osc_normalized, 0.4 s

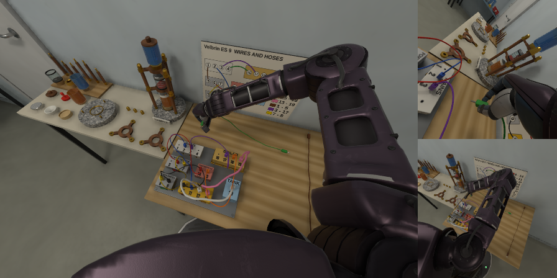R 535 -15 144, 15 -13 -98, 68 73 0, 1, tips 14 29 105, 14 48 106, 5 38 53, -9 36 47, -18 35 42. Base. Head -5 57. Camera 121 -8 650, 54 -4 -84, -8 -100 0

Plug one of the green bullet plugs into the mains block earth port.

[-0.153, 0.063, -0.045, -0.150, -0.217, 0.356, 1.00, 0.000, 0.000, 0.000, 0.000, 0.000, 0.000, 0.000, 0.000, 0.000, 0.000, 0.000, 0.000, 0.000, 0.000, 0.000, 0.000, 0.000, 0.000, 0.000, 0.000]
